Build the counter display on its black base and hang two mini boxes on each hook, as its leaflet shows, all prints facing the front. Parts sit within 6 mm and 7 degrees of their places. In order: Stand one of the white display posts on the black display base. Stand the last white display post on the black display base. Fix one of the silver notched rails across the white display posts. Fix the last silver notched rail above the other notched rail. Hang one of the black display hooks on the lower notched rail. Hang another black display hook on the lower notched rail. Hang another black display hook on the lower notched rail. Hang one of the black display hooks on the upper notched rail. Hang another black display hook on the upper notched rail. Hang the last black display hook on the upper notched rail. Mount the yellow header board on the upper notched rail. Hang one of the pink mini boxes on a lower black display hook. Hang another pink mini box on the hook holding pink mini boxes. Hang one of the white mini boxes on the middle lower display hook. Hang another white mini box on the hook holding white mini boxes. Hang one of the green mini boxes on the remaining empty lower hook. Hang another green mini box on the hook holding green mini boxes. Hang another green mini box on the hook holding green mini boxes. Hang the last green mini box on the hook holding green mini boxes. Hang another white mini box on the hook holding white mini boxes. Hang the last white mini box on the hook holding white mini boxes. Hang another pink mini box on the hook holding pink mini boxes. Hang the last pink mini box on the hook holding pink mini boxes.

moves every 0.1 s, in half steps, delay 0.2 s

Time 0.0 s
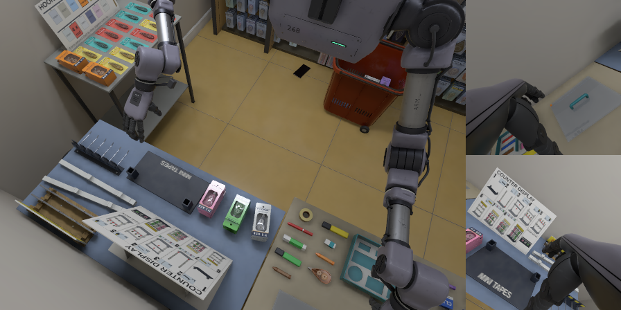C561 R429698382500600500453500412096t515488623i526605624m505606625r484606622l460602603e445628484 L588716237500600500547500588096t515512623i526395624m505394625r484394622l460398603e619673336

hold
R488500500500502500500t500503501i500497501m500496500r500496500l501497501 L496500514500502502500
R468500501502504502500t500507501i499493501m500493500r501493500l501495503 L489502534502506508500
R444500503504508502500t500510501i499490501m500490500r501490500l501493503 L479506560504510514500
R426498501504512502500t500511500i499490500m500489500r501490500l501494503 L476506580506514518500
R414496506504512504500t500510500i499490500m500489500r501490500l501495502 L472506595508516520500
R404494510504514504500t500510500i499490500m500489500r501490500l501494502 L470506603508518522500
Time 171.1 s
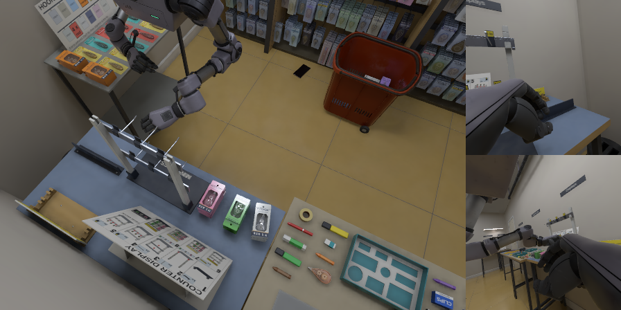C561 R406734488583547470497450413022t515528624i522566625m505565626r489540566l473537559e390687589 L407736411431572509558548565014t515468624i522438626m505439625r488438622l469437610e497716496

R500500502 B527460450
B524466457
B520472464
B514480474
B509487484
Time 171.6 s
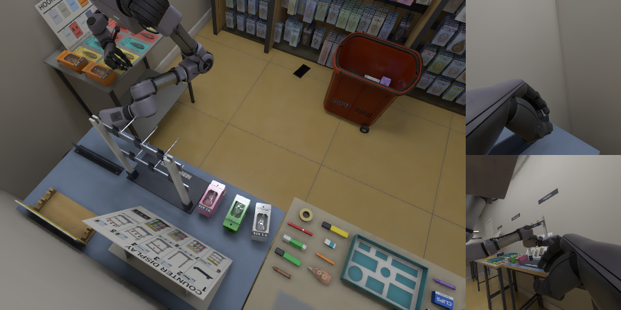C561 R376733492576546454480450416022t515528624i522566625m505565626r489540566l473537559e380687595 L362736416434572522570548552014t515468624i522438626m505439625r488438622l469437610e465716480

B504495493
hold
hold
hold
hold
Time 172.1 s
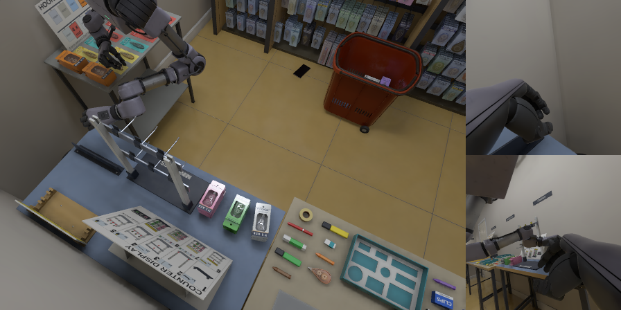C561 R371734493574546451476450417022t515528624i522566625m505565626r489540566l473537559e378687596 L354736418435572525572548549014t515468624i522438626m505439625r488438622l469437610e457716477

hold
hold
L494500480498496498500
L487498458496490498500
L479496434492486496500
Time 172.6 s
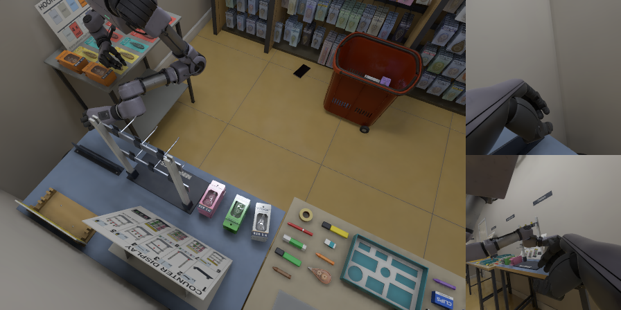C561 R371734493574546451476450417022t515528624i522566625m505565626r489540566l473537559e378687596 L354736418435572525572548550014t515468624i522438626m505439625r488438622l469437610e457716477

L476494418490482494500
L472494409488480492500
L472492405488478492500
L472492403488476492500
L474492402488476492500
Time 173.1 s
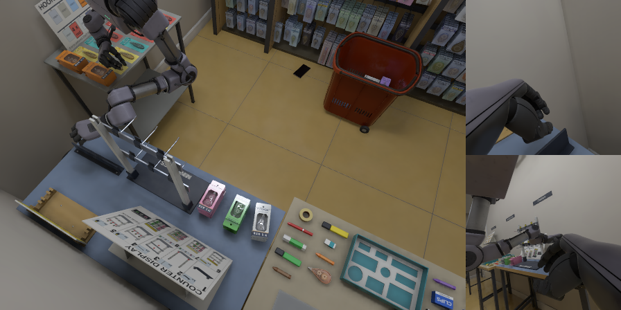C561 R371734493574546451476450417022t515528624i522566625m505565626r489540566l473537559e378687596 L347735397436576509567549556014t515468624i522438626m505439625r488438622l469437610e447721468

L472490401488476490500
L472488399486476490500
L474488400486476490500
L476490400488476490500
L478488398488476490500
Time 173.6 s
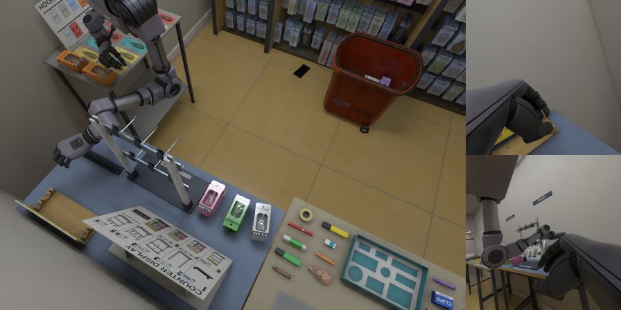C561 R371734493574546451476450417022t515528624i522566625m505565626r489540566l473537559e378687596 L341732369442581488558551564014t515468624i522438626m505439625r488438622l469437610e431725455

L480488398488476490500
L482490398488476490500
L484492400488478490500
L486494400490478488500
L486500402490476486500
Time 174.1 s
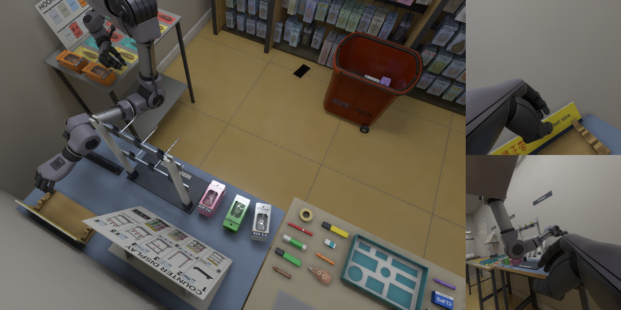C561 R371734493574546451476450417022t515528624i522566625m505565626r489540566l473537559e378687596 L336730341454583468548553570014t515468624i522438626m505439625r488438622l469437610e416723438

L488510414490478486500
L491520432492482488500
L495526460496486490500
L498526478498490492500
L498520490
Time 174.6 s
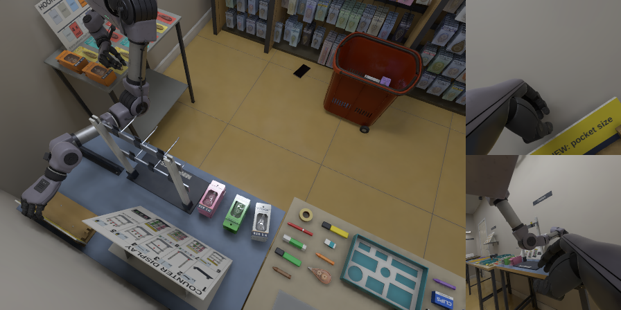C561 R371734493574546451476450417022t515528624i522566625m505565626r489540566l473537559e378687596 L333732318470584455541553574014t515468624i522438626m505439625r488438622l469437610e404717424

L500512496498498498500
hold
L500502500
hold
hold
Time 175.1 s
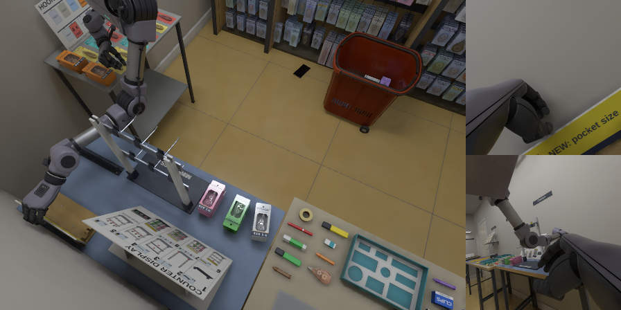C561 R371734493574546451476450417022t515528624i522566625m505565626r489540566l473537559e378687596 L333735315474585453540553575014t515468624i522438626m505439625r488438622l469437610e401715422

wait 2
L502518502500500498500
L502536502
L502546502
L502546500498500500500
L500538500
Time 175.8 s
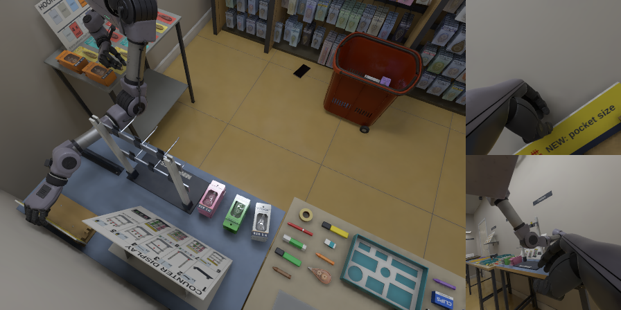C561 R371734493574546451476450417022t515528624i522566625m505565626r489540566l473537559e378687596 L333739316475585453541553575014t515468624i522438626m505439625r488438622l469437610e401716422

L500528502
L500514500
hold
hold
Lt500499500i500503500m500502500r500502500l500502500
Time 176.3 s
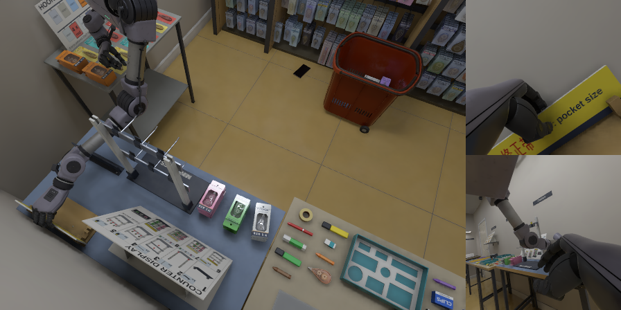C561 R371734493574546451476450417022t515528624i522566625m505565626r489540566l473537559e378687596 L334748316475584453541553574014t515468624i522438626m505439625r488438622l469437610e402716422

Lt500496500i499506500m500505500r500505500
Li499507499m500505500r500505500
Lt500496500i499507499m500505500r501506500
Lt500496500m500505500r501506500
Lt500501500i500501500m500506500r500500499
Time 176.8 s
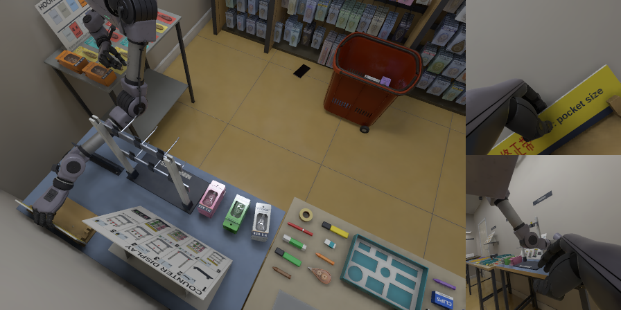C561 R371734493574546451476450417022t515528624i522566625m505565626r489540566l473537559e378687596 L334748316475584452541553574007t515465624i521443626m505443625r488442622l469438610e402716422

Lt501487495i499507497m500503498r500504498l500502499
Lt503472488i499515494m500506496r500505498l500503499
Lt505463480i498520490m500509493r500506498l500503499
Lt505465481l500502500
L500500502500498500500t505465481i498521490m500511494r501507497
Lt505466482l500503499
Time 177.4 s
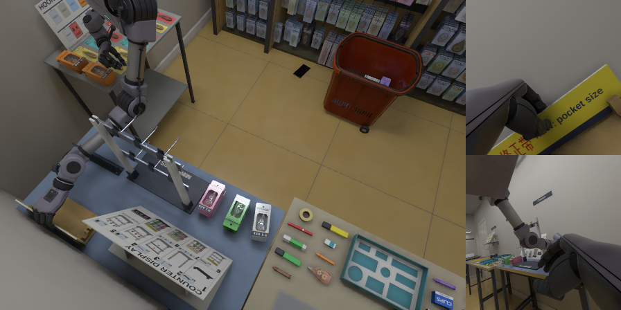C561 R371734493574546451476450417022t515528624i522566625m505565626r489540566l473537559e378687596 L334748316475585453541553574001t515462623i521446625m505446625r488444622l469439609e402715422

Ll500504499
L502498502t506466482l500504499
L502488502l500502500
L502474502
L500460500
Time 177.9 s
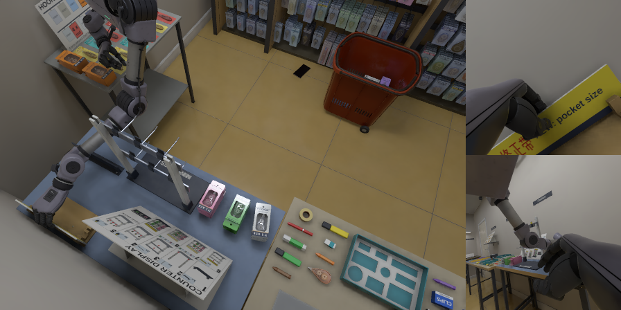C561 R371734493574546451476450417022t515528624i522566625m505565626r489540566l473537559e378687596 L333748316476585453541553575000t515461623i521446625m505446625r488444622l469438609e402715422

L500448500
L498436500
L498434498t505467482l500502500
L500446500
L500464500
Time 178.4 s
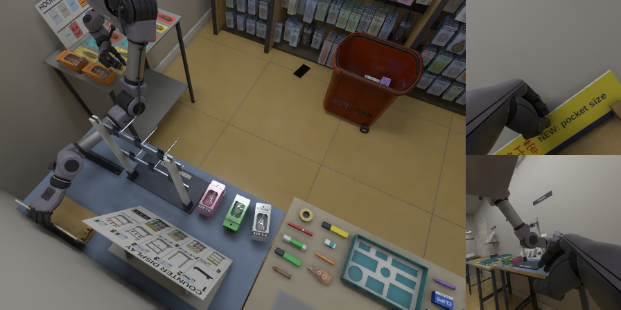C561 R371733493574546451476450417022t515528624i522566625m505565626r489540566l473537559e378687596 L334742316476585454541552575000t515459623i521445626m505445626r488443623l469440609e401715422

L496476500
L498490500m500510494r500503499l500502500
hold
hold
Ll500502500
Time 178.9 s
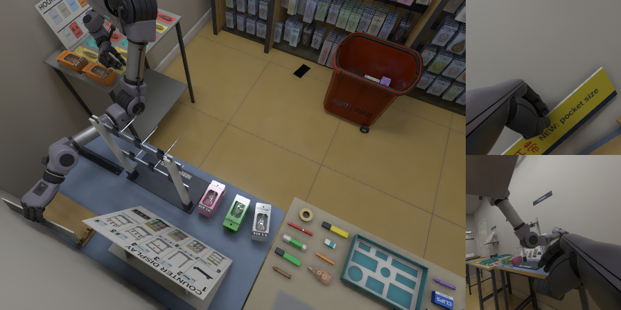C561 R371734493574546451476450417022t515528624i522566625m505565626r489540566l473537559e378687596 L333734316476585453540553575000t515459623i521445626m505446625r489446621l470442609e401715422

hold
L502490500
L502470504i498522489m500510495l500502500
L504444508502500498500
L506424512504498496500
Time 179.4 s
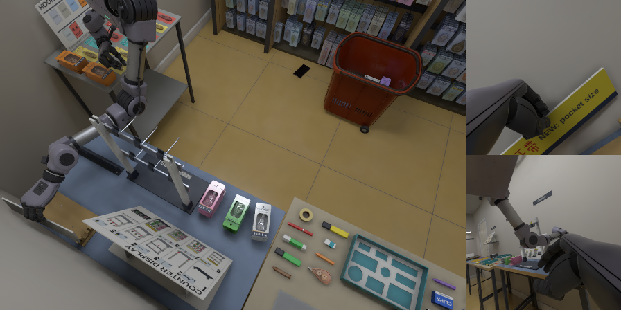C561 R371734493574546451476450417022t515528624i522566625m505565626r489540566l473537559e378687596 L334732316476585453540553574000t515459623i521445626m505446625r489446621l470445609e401716422

L506410512504498496500l500502499
L508400510504500496500
L508396508504500496500
L508398504504502494500
L506400500l499499500
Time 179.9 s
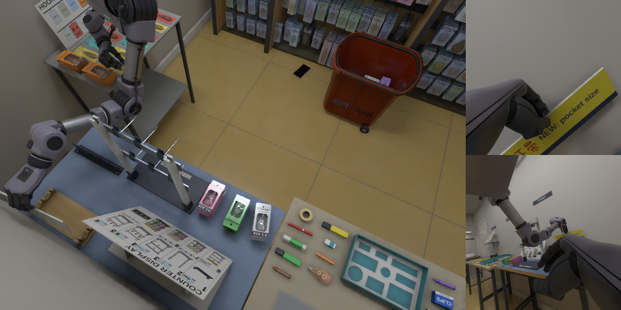C561 R371734493574546451476450417022t515528624i522566625m505565626r489540566l473537559e378687596 L336709319479587455541550576000t515459623i521445626m505446625r489446622l471448608e399714420

L506396496502502496500
L506394496504502496500
L506394494
L508398494504502498500l499499501
L508398496504502498500
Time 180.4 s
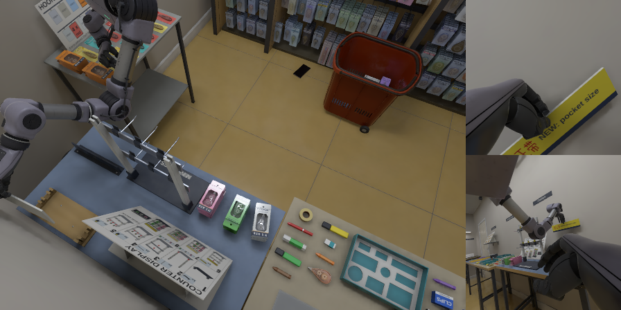C561 R371734493574546451476450417022t515528624i522566625m505565626r489540566l473537559e378687596 L338681319481589458545546577000t515459623i521445626m505446625r489446622l471447608e391705410

L510394496504502498500
L510396496504502498500t505467481r500502499l500501500
L510398496502504498500
L512398496502504498500
L514396498502504498500i498523489l500502500
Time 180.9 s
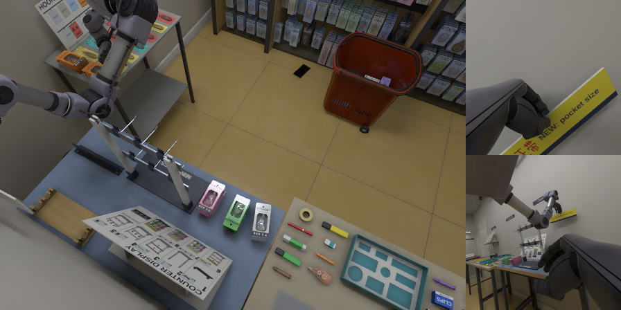C561 R371734493574546451476450417022t515528624i522566625m505565626r489540566l473537559e378687596 L340653318482590461547543577000t515459623i521445626m505446625r489445622l471446609e384688396

L514398498504504498500
L512404500
L512412500502504500500
L512432500i498523488l500502500
L510450500
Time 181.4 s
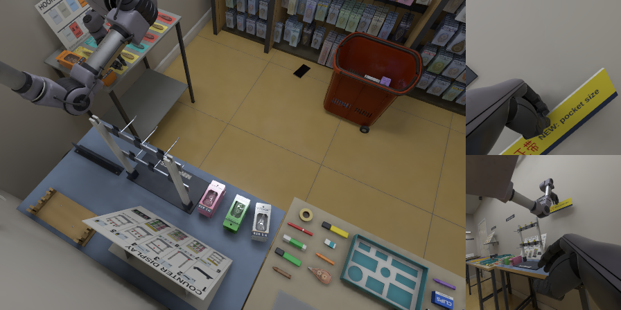C561 R371734493574546451476450417022t515528624i522566625m505565626r489540566l473537559e378687596 L344626318482592464550540577000t515459623i521445626m505445626r489445622l471448609e379665387

L506470502
L502486502l500502499
L500498500500502500500
hold
hold
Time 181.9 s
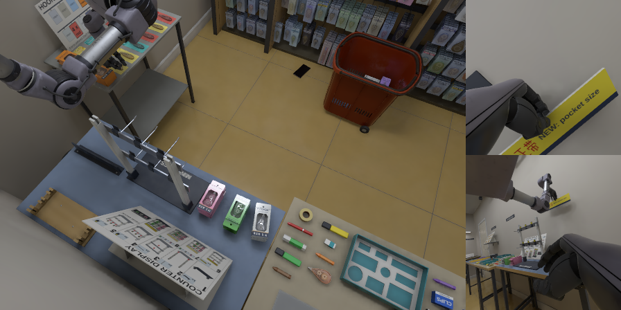C561 R371734493574546451476450417022t515528624i522566625m505565626r489540566l473537559e378687596 L346616318482592465551540576000t515459623i521445626m505446626r489445622l471451609e378654384

Lt504468481l499499500 B497501500
B491504500
B481507500
B471510501
Lm500510495r500502500l499499500 B461514501
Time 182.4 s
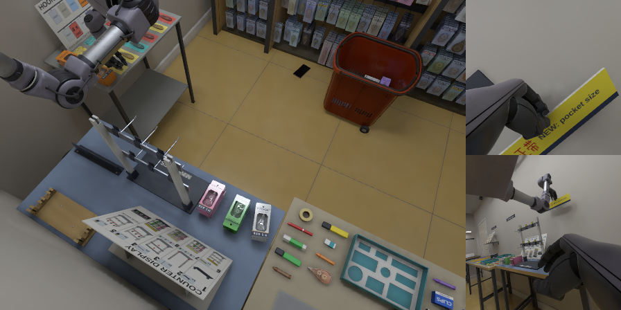C561 R373733494574546451476450417022t515528624i522566625m505565626r489540566l473537559e379687597 L348616319481592465552540576000t515459622i521445626m505445626r489445622l471450608e379654385

B454517501
B448519501
Lt505468482r500504499l499499501 B442521501
B439522501
B438522501
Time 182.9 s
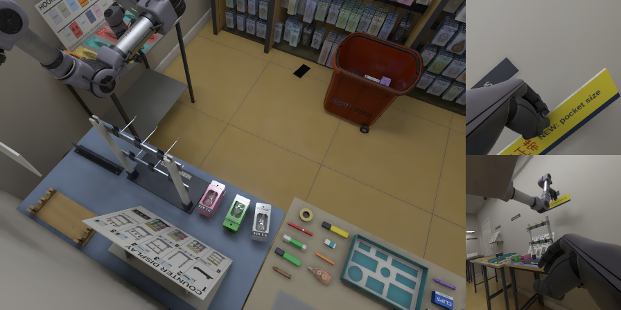C561 R396733505574546451477450417022t515528624i522566625m505565626r489540566l473537559e399687607 L371616330481592465551540576000t515459622i521445626m505445626r488444622l471449608e400654395

B437522501
Lr500504499l500502500 B439522501
B441521501
B446520500
B452517500
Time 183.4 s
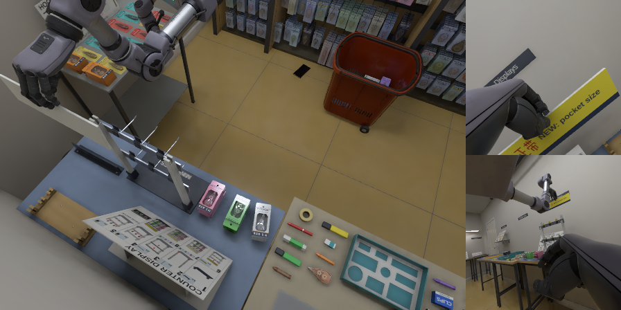C561 R429734521574546452477450417022t515528624i522566625m505565626r489540566l473537559e431687623 L404616346482592465551539576000t515459622i521445626m505445626r489445623l471449609e433654411

Lr500505498l500502499 B460514501
B469511501
B479508500
Ll499499500 B488505500
hold
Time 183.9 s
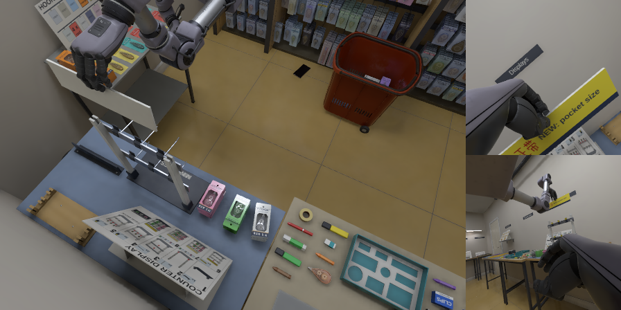C561 R450734532574546452477450417022t515528624i522566625m505565626r489540566l473537559e454687634 L426617356482592465551539576000t515459622i521445626m505445626r489446623l472452608e457654422

hold
hold
hold
hold
R500504500 L500502500
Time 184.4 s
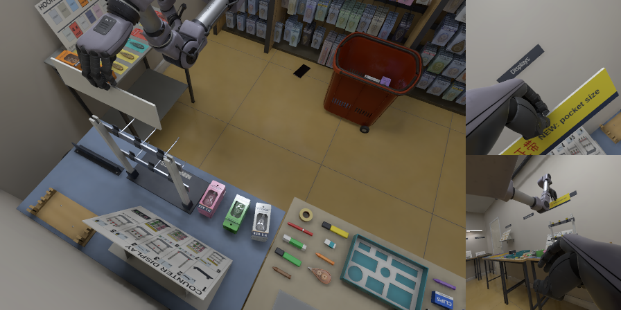C561 R451733533574546452477450417022t515528624i522566625m505565626r489540566l473537559e457687636 L428616357482592465551540576000t515459622i521445626m505445626r489446623l471451608e459654423

R500514500e500514500 L500514500e500514500
R500530500e500532500 L500530500e500530500
R500542500e500542500 L500544500e500544500
R500552500e502546496 L500552500e502552500
R500550500e502546496 L500550500e502550500
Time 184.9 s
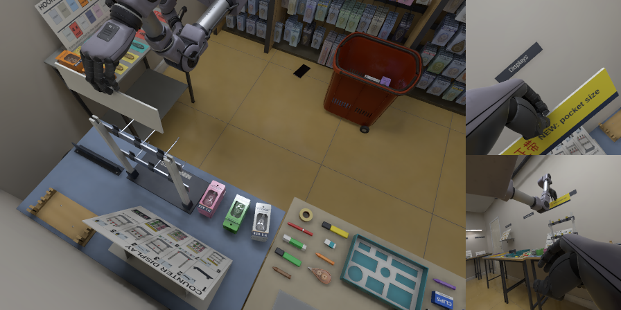C561 R452738533574546452477450417022t515528624i522566625m505565626r489540566l473537559e457690636 L428621357482592465551539576000t515459622i521445626m505445626r489446623l471451608e460658424

R500544500e500544500 L500542500e500544500
R500540500e500540500 L500538500e500538500
R500538500e500538500 L500538500e500538500
R500534500e500536502 L500536500e500536500
R500528500e498534506 L500526500e498528498
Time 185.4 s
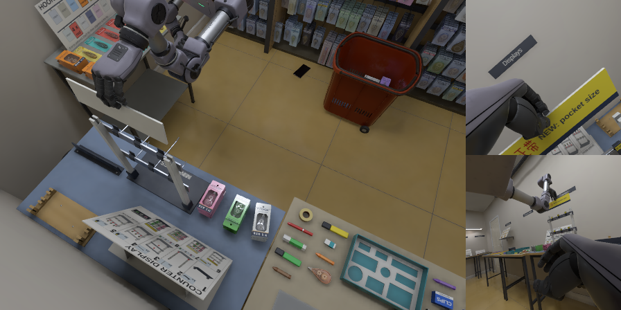C561 R452751533574546452477450417022t515528624i522566625m505565626r489540566l473537559e457703635 L428634357482592465551540576000t515459622i521445626m505445626r489446623l471451608e460671424

R500514500e498520506 L500512500
L500502500
hold
Li498524488m500509496l499499500
hold
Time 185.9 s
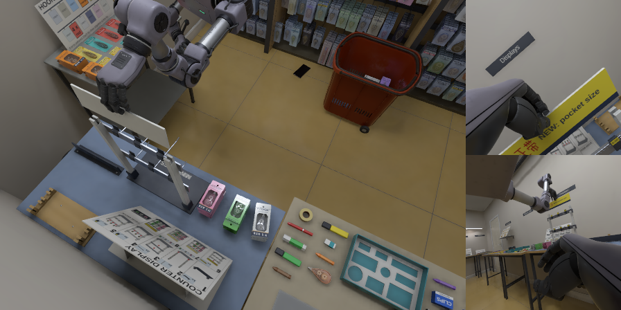C561 R452756533574546452477450417022t515528624i522566625m505565626r489540566l473537559e457709636 L428638357482592465551540576000t515459622i521445626m505445626r489446623l471451608e459676423

L500500498
L500492488506500498500
L500486478510502496500
L500492476512502494500
L498508480512502494500
L496520486508500498500
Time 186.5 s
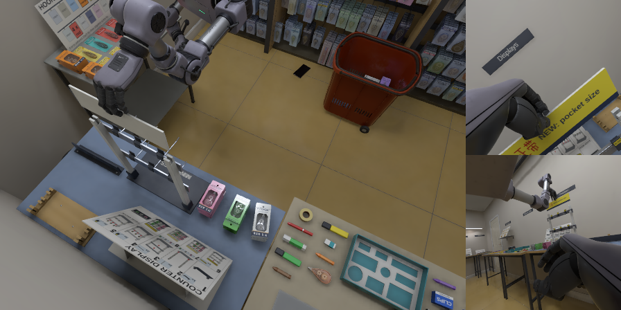C561 R452756533574546452477450417022t515528624i522566625m505565626r489540566l473537559e457709636 L428637354483594470553535578000t515459622i521445626m505445626r489445623l471449608e460672422

L498526492
L498530494500500500500
L498528494
L498520496
L498510498
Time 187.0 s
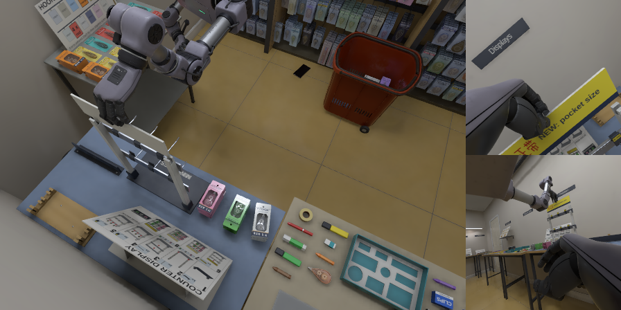C561 R452756533574546452477450417022t515528624i522566625m505565626r489540566l473537559e457709636 L427643351485596474554529579000t515459622i521445626m505445626r489445623l471449608e461672422

hold
L500502500
L500502500
hold
hold
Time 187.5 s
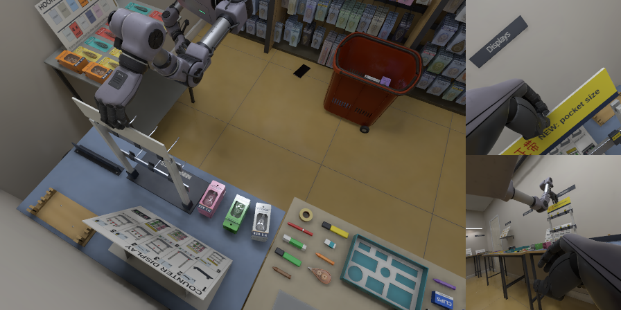C561 R452756533574546452477450417022t515528624i522566625m505565626r489540566l473537559e457709636 L427645351485596474554530579000t515459622i521445626m505445626r489445623l471449608e461674422

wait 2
L502502502
L502504504
L504506506500500498500
L504506506
L502506504
L500508502
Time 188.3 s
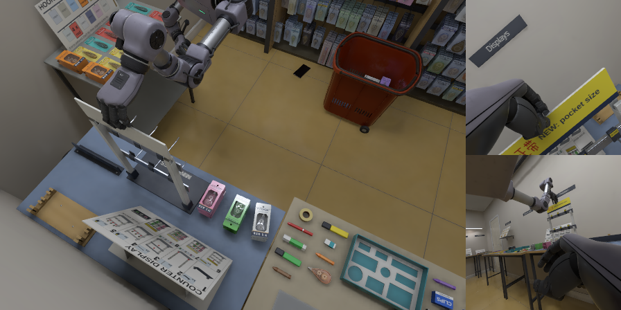C561 R452756533574546452477450417022t515528624i522566625m505565626r489540566l473537559e457709636 L428646352486596474554529579000t515459622i521445626m505445626r489445623l471449608e462675422

L500508500
L500508498
L500510498
L500510500
L500510500
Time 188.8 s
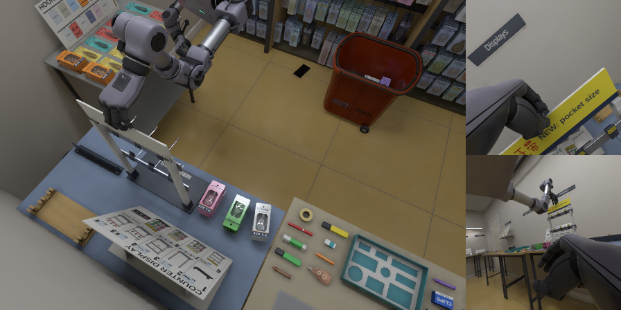C561 R452756533574546452477450417022t515528624i522566625m505565626r489540566l473537559e457709636 L428649352486596474554529579000t515459622i521445626m505445626r489445623l471449608e462677422

L500512500
L500512500
L500512500
L500510498
L500508498
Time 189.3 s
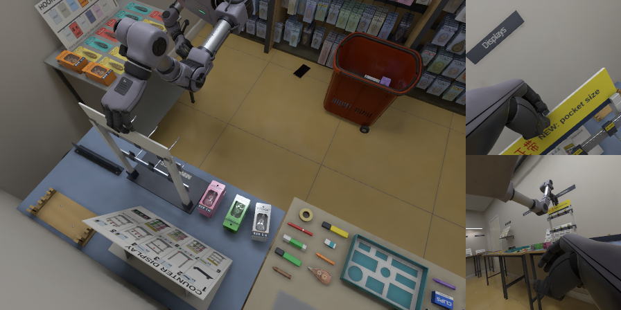C561 R452756533574546452477450417022t515528624i522566625m505565626r489540566l473537559e457709636 L428652352486596474554529579000t515459622i521445626m505445626r489445623l471449608e463680422

hold
hold
hold
hold
Lt503477489i499517492m500506497r500504499l500499500
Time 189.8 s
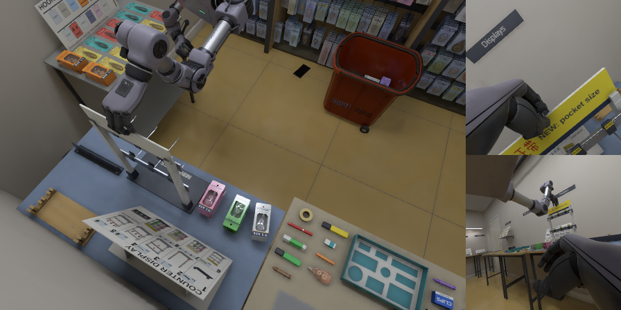C561 R452756533574546452477450417022t515528624i522566625m505565626r489540566l473537559e457709636 L428653352486596474554529579000t515459622i521445626m505445626r489445623l471449608e463682422

Lt501493497i500505498m500502499r500501500l500499500
Lt500501500i500499500m500499500r500499500
hold
Li500499500m500499500r500499500l500499500
Lt500500499m500499500r500499500
